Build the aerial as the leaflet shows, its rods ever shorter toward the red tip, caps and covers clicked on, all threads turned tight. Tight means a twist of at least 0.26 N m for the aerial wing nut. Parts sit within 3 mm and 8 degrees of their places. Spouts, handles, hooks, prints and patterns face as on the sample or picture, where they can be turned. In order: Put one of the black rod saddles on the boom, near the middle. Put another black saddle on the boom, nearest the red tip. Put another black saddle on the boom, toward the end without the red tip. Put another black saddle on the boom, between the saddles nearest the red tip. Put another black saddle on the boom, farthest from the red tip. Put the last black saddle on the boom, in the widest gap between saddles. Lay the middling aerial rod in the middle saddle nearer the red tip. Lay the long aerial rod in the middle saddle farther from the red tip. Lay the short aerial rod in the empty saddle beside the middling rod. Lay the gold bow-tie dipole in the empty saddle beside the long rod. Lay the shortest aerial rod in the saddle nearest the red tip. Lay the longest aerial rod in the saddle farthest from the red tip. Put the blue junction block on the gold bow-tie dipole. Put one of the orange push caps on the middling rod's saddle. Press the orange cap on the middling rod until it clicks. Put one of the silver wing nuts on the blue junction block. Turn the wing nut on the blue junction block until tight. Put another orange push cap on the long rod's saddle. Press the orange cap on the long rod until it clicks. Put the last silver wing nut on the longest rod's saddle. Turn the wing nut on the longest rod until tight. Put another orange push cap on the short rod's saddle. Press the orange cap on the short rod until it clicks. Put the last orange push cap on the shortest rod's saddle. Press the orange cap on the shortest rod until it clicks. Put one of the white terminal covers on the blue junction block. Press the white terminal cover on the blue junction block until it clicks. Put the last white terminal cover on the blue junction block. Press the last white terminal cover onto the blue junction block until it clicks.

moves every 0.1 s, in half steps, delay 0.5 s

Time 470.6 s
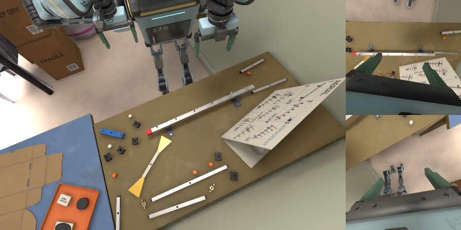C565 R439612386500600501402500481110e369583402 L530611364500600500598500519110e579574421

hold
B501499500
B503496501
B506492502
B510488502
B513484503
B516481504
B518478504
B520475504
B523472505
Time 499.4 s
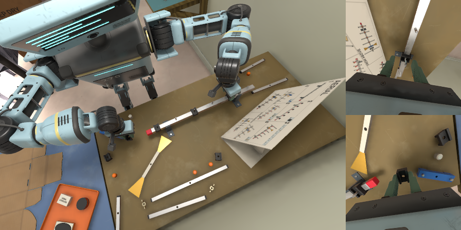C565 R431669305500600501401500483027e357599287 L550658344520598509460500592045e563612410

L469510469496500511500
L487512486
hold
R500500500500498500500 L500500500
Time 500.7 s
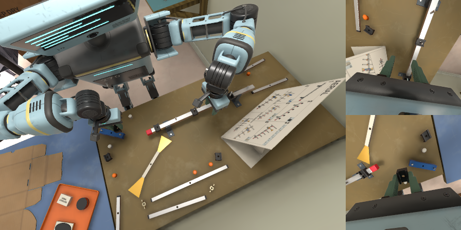C565 R426654308500600501402500482027e353593289 L529648324500600501460499592045e562603393

B507530517
B508533519
B508535520
B508536521
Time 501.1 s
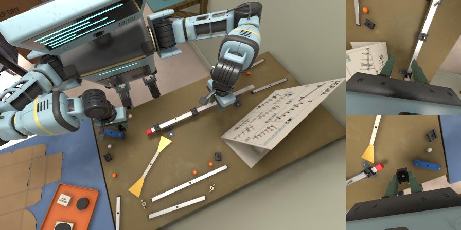C565 R435654309500600501402500480027e364593287 L538648327500600501458499591045e570603398

L500500500 B508536522
B508535521
B508534520
B508532519
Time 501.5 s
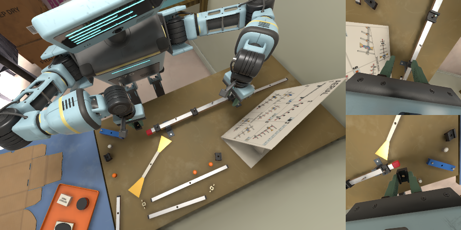C565 R455654311500600501403500474027e386593286 L556648335500600501453499588045e584603408

B507529517
B506526515
B505522513
B504517510
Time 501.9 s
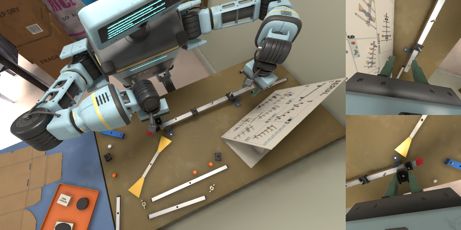C565 R477654315500600501405500468027e409593286 L577648346500600501447499585045e599603420

B503511507
B502506504
hold
hold
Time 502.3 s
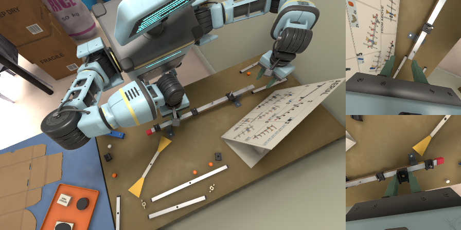C565 R494654319500600501407500463027e427593286 L592648355500600501443499582045e610603430

E499501
E493515
E482537
E474553
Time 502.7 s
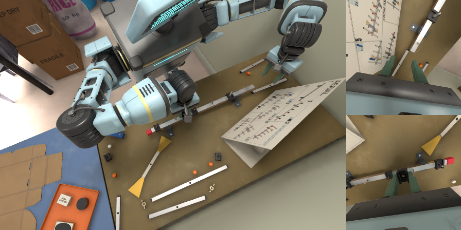C565 R500654321500600501408500462027e432593287 L597648358500600501441499581045e614603433

E475551
hold
hold
hold
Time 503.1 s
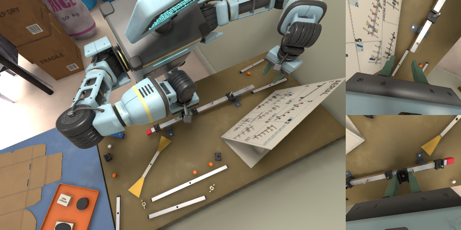C565 R500654321500600501408500462027e432593287 L597648358500600501441499581045e613603433

hold
hold
hold
hold
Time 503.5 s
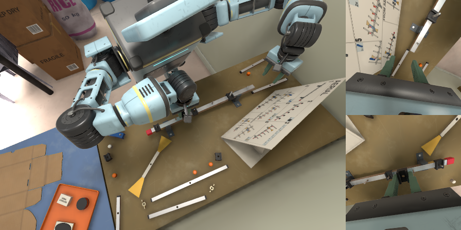C565 R500654321500600501408500462027e432593287 L597648358500600501441499581045e613603433

R485506504 L480490491500508500500
R467512509 L458484481500516500505
R457526509500498500500 L437490464500524500500
R457538509 L425502451500528500500
R468538507 L420510440500530500500e488474419
R482530505 L422516434500530500500e482476413
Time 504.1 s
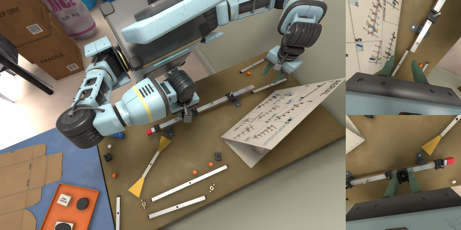C565 R500654321500600501408500462027e431593286 L597648358500600501442499581045e613602432

R492516502 L427518430500530500500e479486410
R497506501 L432522426499532502500e473492409
L437522423499532502500
L440524422500530500500
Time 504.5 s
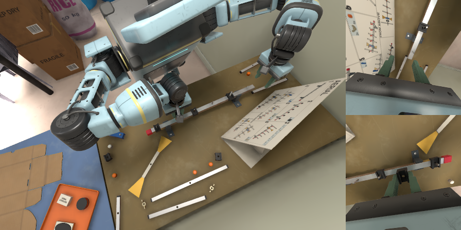C565 R491661323500600501408500461027e425597285 L583647349500600501458499591050e612597418

L442524419500530500500
L443526417499526502500
L448530416497516501500
L452532414e442514422
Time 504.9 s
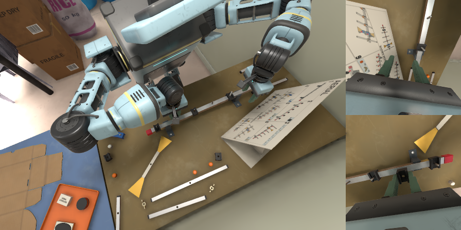C565 R489664324499600501408500461027e424598285 L567651334500600501481499598050e606595397

L455532413e437514425
L458536413500498500500
L464542415
R500500500 L467548417
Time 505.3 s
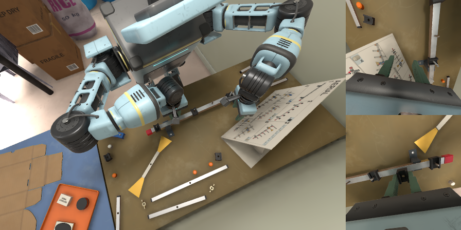C565 R489664324499600501408500461027e424598285 L553658314500600501502499600050e595598377

L473552426
L480556438
L489552459
L498544479
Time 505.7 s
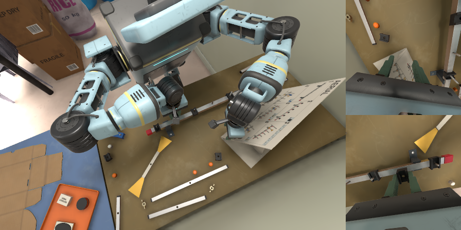C565 R489664324500600501408500461027e424598285 L544664297500600501502499600050e581603361

L503524492
hold
L501500498
hold
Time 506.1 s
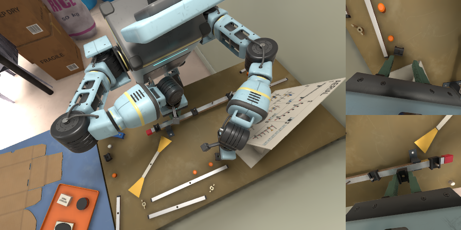C565 R489664324500600501408500461027e424598285 L538676282500600501502499600050e567613352

hold
hold
hold
L502500501
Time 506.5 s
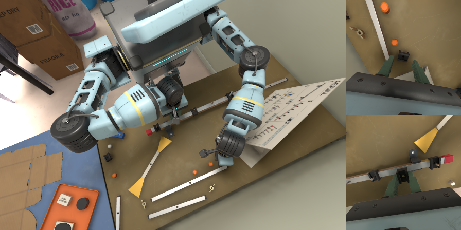C565 R489664324500600501408500461027e424598285 L538680280500600501502499600050e566615351

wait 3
R502510501500498500500
R502518501
R500518500
R500514500
R500512500
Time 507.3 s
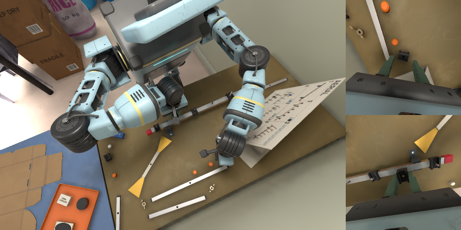C565 R489664324500600501408500461027e424598285 L538680280500600501502499600050e566615351

R500512500
R499516502
R499520502
R500522500
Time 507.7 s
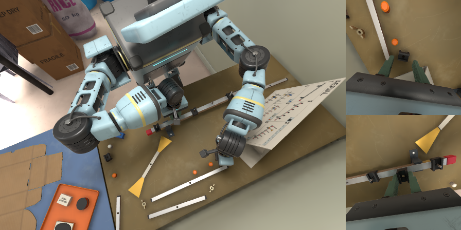C565 R490667324500600501408500460027e425600284 L538680280500600501502499600050e566615351

R500522500
R500518500e501504498
R500510500
R500504500
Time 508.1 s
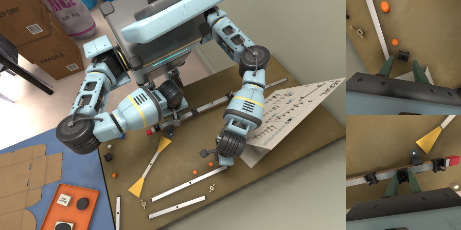C565 R489670324499600501408500460027e426602284 L538680280500600501502499600050e566615351

hold
hold
R500504500500500500511
hold
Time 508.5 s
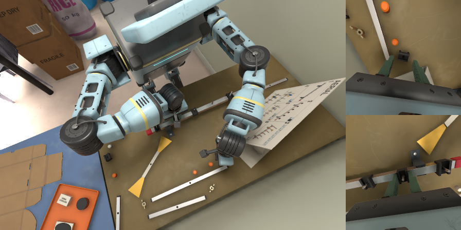C565 R489674324500600501408500460027e426604283 L538680280500600501502499600050e566615351

R500502500
hold
hold
hold
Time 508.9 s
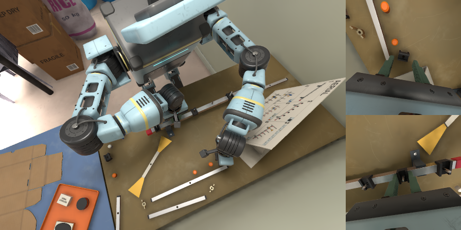C565 R489674324500600501408500460031e426604283 L538680280500600501502499600050e566615351

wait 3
R503502499
hold
hold
L504518501
L506536502
L504546501
L503542499
L500534500
L500524500
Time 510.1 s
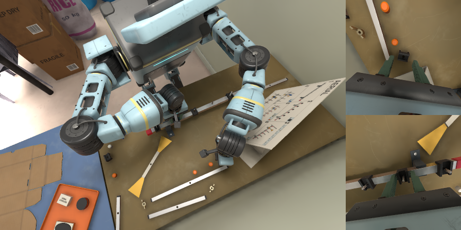C565 R490674324500600501408500460038e427604283 L538682280500600500502500600050e566615351

L500514500
hold
hold
hold
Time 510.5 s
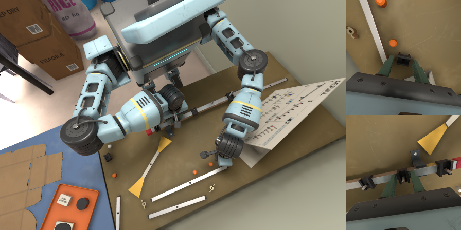C565 R490674324500600501408500460037e427604283 L539690281500600501502499600050e566620351

L500500500500500500460
L500500500500500500460
L501500498500500500460
L501500498500500500490
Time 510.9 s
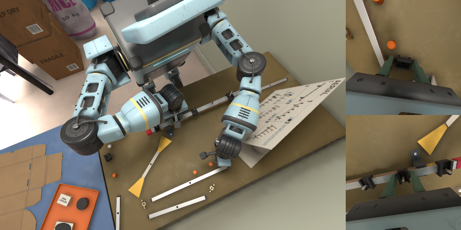C565 R490674324500600501408500460037e427604283 L539692281500600501502499600050e566621351

L500500500500500500490
L500500500500500500490
hold
L500500500
hold
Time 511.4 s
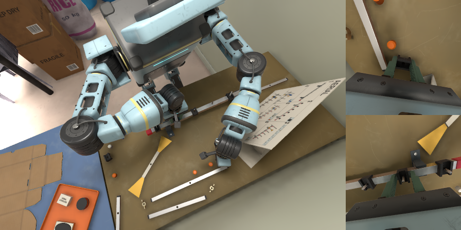C565 R490674324500600501408500460037e427604283 L539692280500600501502499600034e566621351

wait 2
R498476499 L500474500
R493450495 L502446504
R470440487500498500500 L504426522500496500500
R444444476502496501506 L507422546500490500500e548442528
R424460465500494500500 L514426565500488500500e563436543
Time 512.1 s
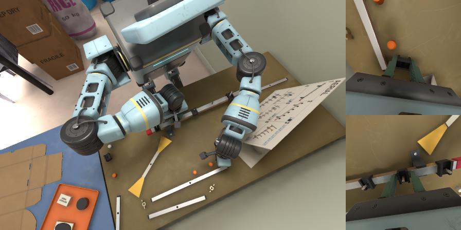C565 R490674324500600501408500460037e427604283 L539692281500600501502499600034e566621351

R415478458500494500500 L519438581502488501500
R409492457500496500500e380514527 L524450589502488501500
R409500457499496502500 L526456593502488501500
R409506457499494502500 L531462596502488501500
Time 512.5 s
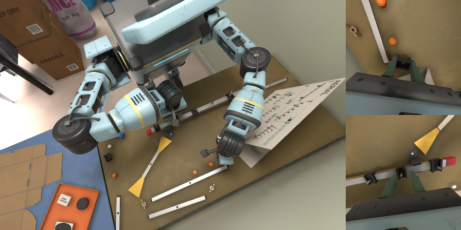C565 R485664322500600501409500459038e416599285 L540680284501600500499500600034e572612355

R409510457 L535468597503488499500
R407514455502496501500 L538474597503486499500
R409516457502494501500 L541478596502486501500
R410518455499494502500 L545484597502488501500e550488590
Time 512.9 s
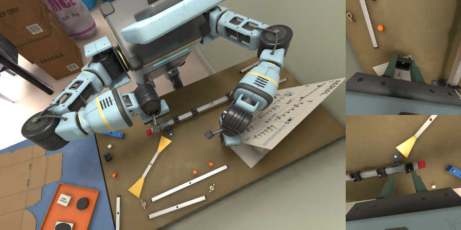C565 R467660313500600501410501456044e390602290 L544667301500600500490500600034e588601368

R411520456499496502500 L549488594502488501500
R411522456499496502500 L553492592503488499500
R410524455499496502500 L557498590503488499500
R411526456499496502500 L563506585500488500500
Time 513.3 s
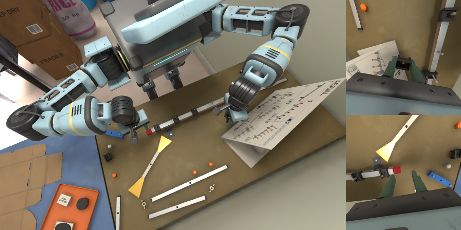C565 R447663304500600502412501452044e367612303 L552660322500600500481500598034e601597385

R415528458499494502500e464528560 L567514580500488500500e525522609
R420530462 L568522571503488499500
R429530466500496500500 L562528557503490499500
R448532474500496500500 L547534537501492498500
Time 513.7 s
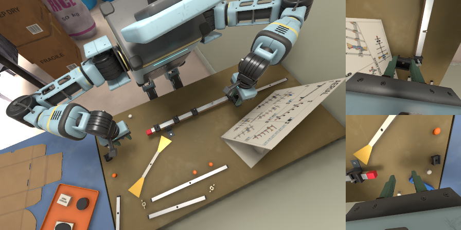C565 R425668293500600501414501449044e353619319 L564658345500600500471500596034e610598407

R470530484 L531532519500494500500
R486518493 L514520507
hold
L500500500
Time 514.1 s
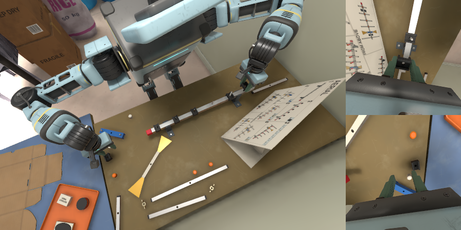C565 R409673286500600501416501446044e346624330 L577661359500600501464499593034e614605429

R500500500
hold
L500510500
L498518499
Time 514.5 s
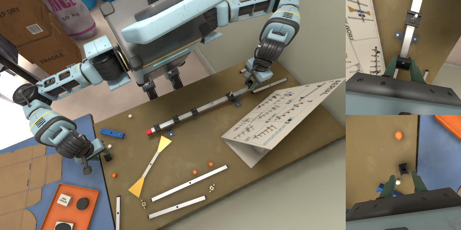C565 R403678283501600501417501445044e345624333 L582666363500600501461499592034e614608433

L498518499
L500512500
L500512500
L500512500500498500500
L500514500
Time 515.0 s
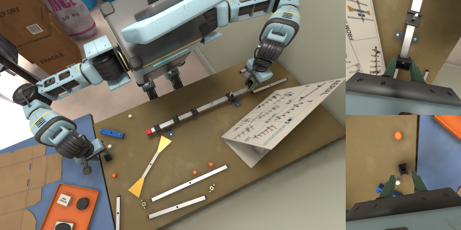C565 R403678283501600501417501445044e345624333 L582668363500600501461499592034e614609433

L500518500
L500520500
L500520500
L500516500
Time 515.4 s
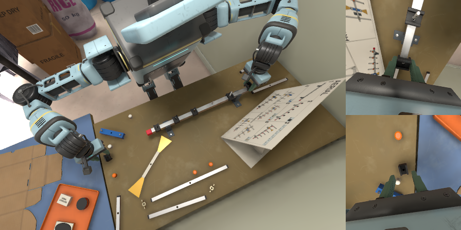C565 R403678283501600501417501445044e345624333 L582671363500600501460499592034e615610433

L500510500
L500504500
hold
hold
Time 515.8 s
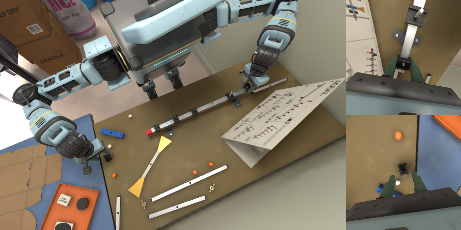C565 R403678283501600501417501445044e345624333 L582675363500600501460499592034e615611432

L500502500500500500511
hold
L500502500
hold
hold
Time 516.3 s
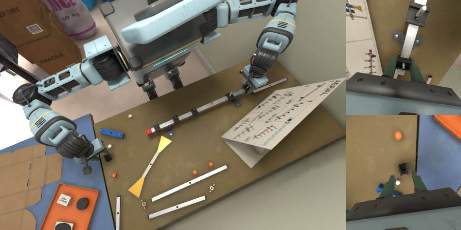C565 R403678283501600501417501445044e345624333 L582676363500600501460499592034e615611432

hold
L500474500
L506450502e495476507
L532446507e496484524
